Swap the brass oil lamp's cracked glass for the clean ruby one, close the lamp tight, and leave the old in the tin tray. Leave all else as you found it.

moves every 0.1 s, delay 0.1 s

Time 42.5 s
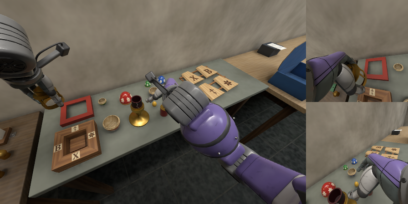C548 R500579330445574538557500582044t515506625i515587626m506543574r490540566e564596274 L419569315500600500586500448050t515485624i522421625m504419625r488427621e386507252 E490549

R481501493500493500500
R490501496
hold
hold
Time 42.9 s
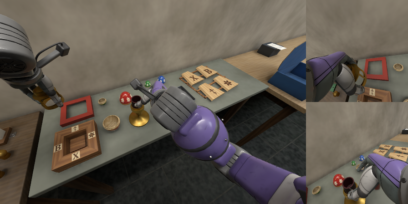C548 R491580326442574533549500587044t515506625i515587626m506543574r490540566e559597274 L419569315500600500586500448050t514485624i522421625m504419625r487427621e386507252 E490549

hold
R498504502t500505500i500497500
R494508504
R491511506i500496500
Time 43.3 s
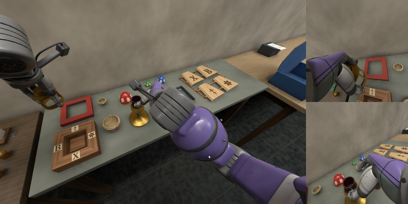C548 R490581327441574533549500587041t515508625i515585626m506543574r490540566e559597274 L419569315500600500586500448050t514485624i522421625m504419625r487427621e385507252 E490549

R490513506t500504500i500496500 Lt503464490r500502500
R490513506i500496500
R491511506t500503500i500496500
R493508504t500503500i500495500
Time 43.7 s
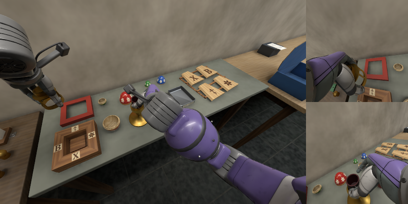C548 R485586329441574533549500587034t515513625i515581626m506543574r490540566e558598272 L419569315500600500586500448050t514485624i522421626m504419625r487427622e386507252 E490549

R496506503t500503500i500495500
R498503502t500504500i500494500
Rt500504500i500494500
R500500500t500504500i500494500
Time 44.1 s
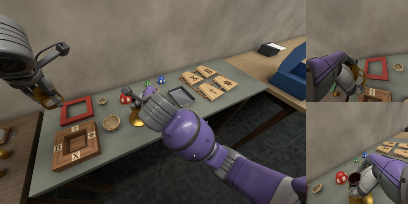C548 R484588330441574533549500587027t515516625i515574626m506543574r490540566e557598272 L419569315500600500586500448050t514485624i522421626m504419625r487427622e385507252 E490549

Rt500499500i500494500
Rt500501500i500498500
Rt500506499i500494499m500500499
Rt501512498i501491498m500500497r500500497
Rt501514498i501488497
Rm500500497r500500497
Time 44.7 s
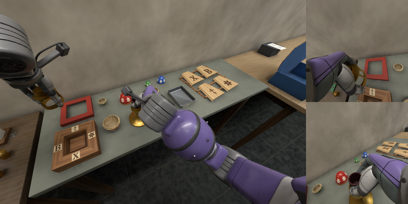C548 R484588330441574533549500587024t515518624i515570626m506543573r490540565e557598272 L419569315500600500586500448050t514485624i522421626m504419625r487427622e386507252 E490549

Rt501514498i502487497m500500497r500500497
Ri502487497m500500497
R500497500t501513498m500500497r500500497
R500492500e500497506
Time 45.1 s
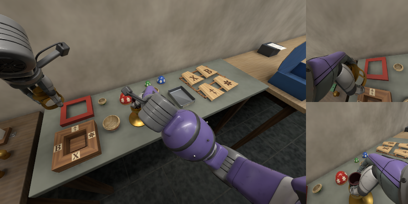C548 R484588330441574533549500587023t515518624i515569626m507544569r490540561e557598271 L419569315500600500586500448050t514485624i522421626m504419625r487427622e386507252 E490549

R500486500m500500497r500501497
R501483500
R504483502500501500500m500500497r500501498
R510487506500503500500
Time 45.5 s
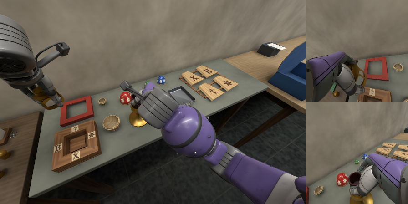C548 R484583331441574533549500587023t515518624i515569626m507544566r490541558e555597275 L419569315500600500586500448050t514485624i522421626m504419625r487427622e385507252 E490549

R522492512500506500500m500501498r500501499
R533497517500508500500e519497501
R538504521500510500500e525498497
R540508522500511500500e525500494
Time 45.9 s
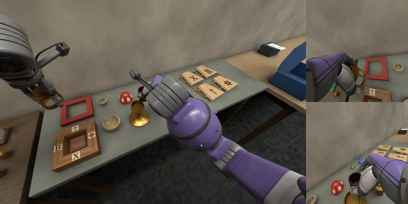C548 R493580335444574537556500583024t515518624i515569626m507544563r490542557e558595276 L419570315500600500586500448050t514485624i522421626m504419625r487427622e386507252 E490549

R540511522500510500500e524500491 Lt504464490
R540513522500510500500e523500490
R540513522501511500500e520499491
R540513522501511500500e518499491
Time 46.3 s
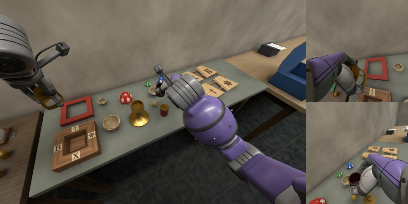C548 R511584345450574545568500574024t515518624i515569626m507545563r490542557e569595273 L419569315500600500586500448050t516485624i522421626m504419625r487427622e385507252 E490549

R540513522500511500500e516498492 Lr501500500
R540514522500511500500e515497494
R536518519500510500500
R530520516500508499500 Lt502464490r500502499
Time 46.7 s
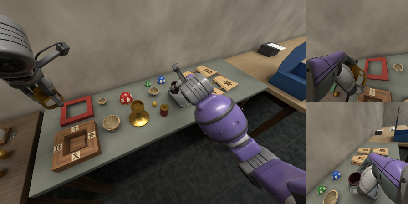C548 R530590356458574553579500561024t515518624i515569626m507545563r490542557e577594269 L419569315500600500586500448050t516485624i522421626m504419625r488427622e386507252 E490549

R520520511500505499500
R512519507500503500500
R505511503 Lr501503500
hold
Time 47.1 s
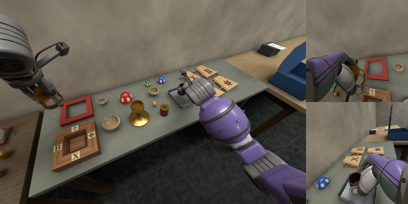C548 R539599361463574556584500555024t515518624i515569626m507545563r490542557e579594266 L419569315500600500586500448050t516485624i522421626m504419625r487427621e385507252 E490549

hold
Lr500501500
hold
R500504500
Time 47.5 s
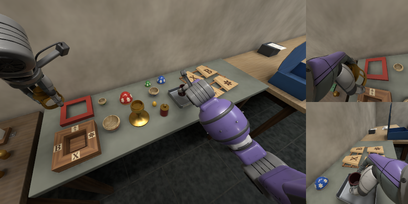C548 R540600361463574556584500554024t515518624i515569626m507545563r490542557e579595265 L419569315500600500586500448050t516485624i522421626m504419625r488427622e386507252 E490549

R500511500
R500515500
R500514500e502501495
R500510499
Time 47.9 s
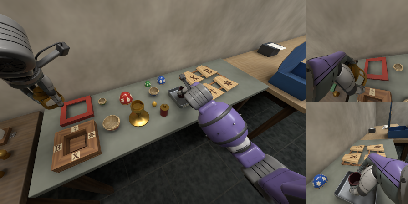C548 R540604361463574556584500554024t515518624i515569626m507545563r490542557e579596264 L419569315500600500586500448050t516485624i522421626m504419625r487427622e385507252 E490549

R501509499
R500508500
R500507500
R500505500
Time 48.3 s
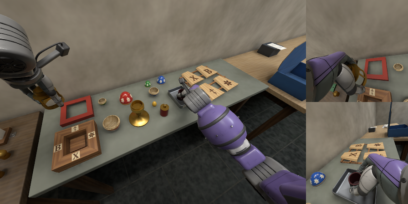C548 R540608361463574556584500554024t515518624i515569626m507545563r490542557e579596262 L419569315500600500586500448050t516485624i522421626m504419625r487427622e385507252 E490549

hold
Lt501464490
hold
hold
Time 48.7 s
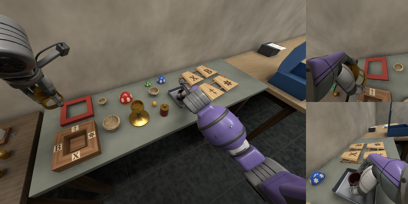C548 R540609361463574557584500554024t516518624i516569626m507545563r490542557e579596262 L419569315500600500586500448050t515485624i522421626m504419625r487427622e386507252 E490549

Rt500507499i500494499
R500501500t500499500i500499500
R500500500i500501500
R500498500t500499500i500502500
R500490500t500498500i500502500
R499481499t500497500i500503500
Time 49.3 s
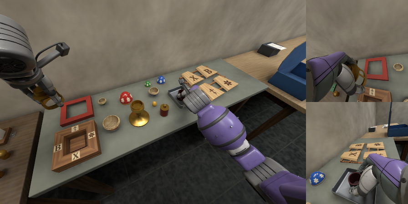C548 R540609361463574556584500554027t516516625i515571626m507545563r490542557e579596262 L419569315500600500586500448050t515485624i522421626m504419625r487427622e385507252 E490549

R495474492500498500500t500493500i500510500m500499504r500499503
R490471483500496500500t500489500i500515500m500500506r500499505e504496505
R484474473499494499500t500489500i500514500m500500506r500499505e506497501
R480483465499492499500t500494500m500500506r500499506e504500495
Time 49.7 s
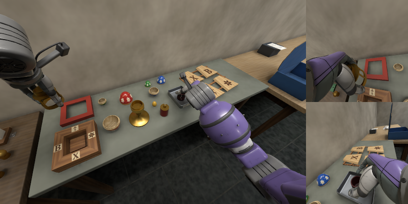C548 R537598357462574556582500557038t515510625i515581626m507544567r490541559e580595264 L419569315500600500586500448050t515485624i522421626m504419625r487427622e386507252 E490549

R477491462499491499500t500499500m500499505e503503490
R476497460499491499500r500499503
R478502463499491499500m500500502
R480507467498492499500r500500501
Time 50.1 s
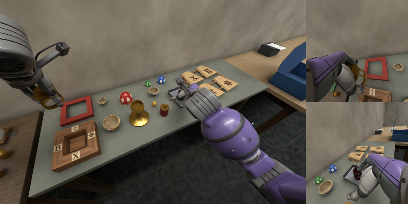C548 R528593341457575550575499566047t515504625i515589626m507543573r490540565e581596260 L419569315500600500586500448050t515485624i522421626m504419625r487427622e385507252 E490549

R486513477498494500500
R492516488499497500500
R497510496500499500500
R499504499
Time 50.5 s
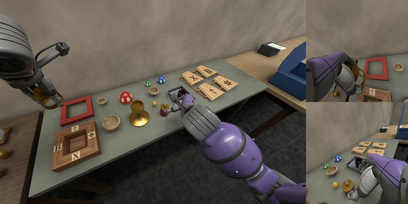C548 R521598330453577544569500572047t515504625i515589626m507544574r490540566e581598254 L419569315500600500586500448050t515485624i522421626m504419625r487427622e386507252 E490549

hold
hold
R498503502t500501500e502498502
R496506504t500504500i500498500e500499502
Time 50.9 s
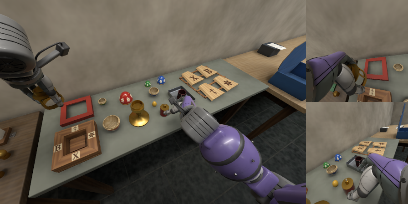C548 R521599330453576544569500573047t515504625i515589626m507544574r490540566e581598253 L419569315500600500586500448050t515485624i522421626m504419625r487427622e386507252 E490549

R494510506
R493512506
R492513507t500503500i500498500
R492513507t500503500
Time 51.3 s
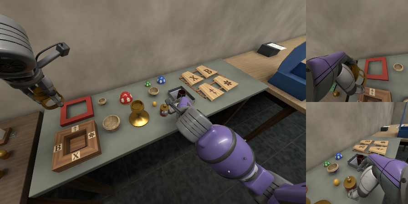C548 R518603332453576544569500573042t515508625i515587626m507544574r490540566e580599253 L419570315500600500586500448050t515485624i522421626m504419625r487427622e386507252 E490549

R493512507i500498500
R494509505t500503500i500498500
R496507504t500503500
R497505503i500497500
